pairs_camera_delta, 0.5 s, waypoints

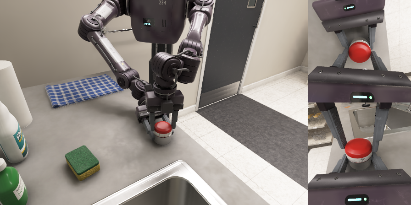R 26 108 683, 38 76 -53, -91 20 -36, 61. L 30 77 656, -2 86 51, 99 -7 16, 61. Camera 471, 2 -85 -52

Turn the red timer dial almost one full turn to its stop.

R: position x=-1 y=+0 z=+0 rotation rx=-0.1 ry=+0.0 rz=+0.0 grip=-9 | L: position x=+1 y=+2 z=+0 rotation rx=-0.6 ry=+53.6 rz=+31.8 grip=-10
